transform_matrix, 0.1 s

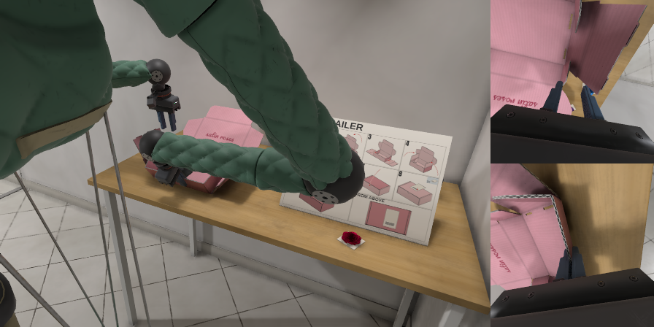R 524 14 37, 56 0 -83, -83 0 -56, 3. L 684 190 148, 16 0 -99, 0 100 0, 36. Base. Camera -229 -554 562, 82 37 -44, 43 -90 3
right matrix: -0.003 -0.825 0.565 0.524 -1.000 0.003 -0.001 0.014 0.000 -0.565 -0.825 0.037; gripper: 0.003
left matrix: -0.987 0.003 0.162 0.684 0.004 1.000 0.001 0.190 -0.162 0.001 -0.987 0.148; gripper: 0.036
base: 0.000 0.000 0.000

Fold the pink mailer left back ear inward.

right matrix: -0.002 -0.828 0.560 0.525 -1.000 0.001 -0.001 0.013 0.000 -0.560 -0.828 0.034; gripper: 0.000
left matrix: -0.992 0.003 0.125 0.704 0.003 1.000 -0.003 0.172 -0.125 -0.002 -0.992 0.114; gripper: 0.034
